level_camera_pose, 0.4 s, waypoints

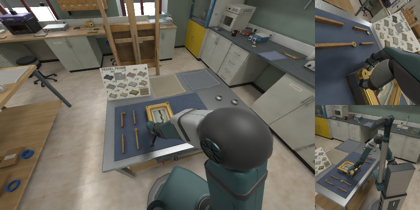R -33 684 323, 10 99 11, -66 -1 75, 35, tips 15 22 124, 24 72 126, 6 72 125. Base. Head 36 51. Camera 776, 0 78 63, 100 0 0
R492671331510599511434499575035t500500500i500500500m500500500 B500500500 E500500

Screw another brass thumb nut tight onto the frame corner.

R492671331515598516427500569024t500505500i500494500m500495500 E501500
